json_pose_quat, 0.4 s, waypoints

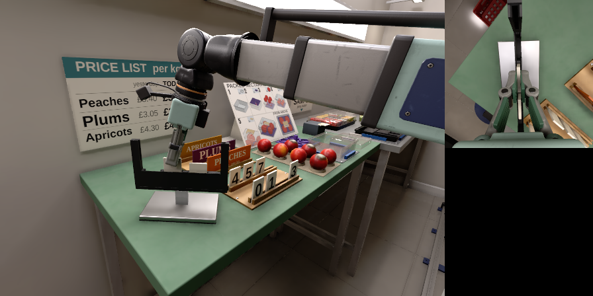R 158 -655 130, 19 -22 -96, -75 -66 0, 4. Base. Camera 423 -257 321, -69 -64 -33, -69 72 3
{"arm": {"position": [0.158, -0.655, 0.130], "rotation": [0.059, 0.902, -0.407, 0.133], "gripper": 0.004}, "base": [0.000, 0.000, 0.000]}

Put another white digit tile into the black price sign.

{"arm": {"position": [0.158, -0.655, 0.119], "rotation": [0.060, 0.902, -0.407, 0.134], "gripper": 0.000}}
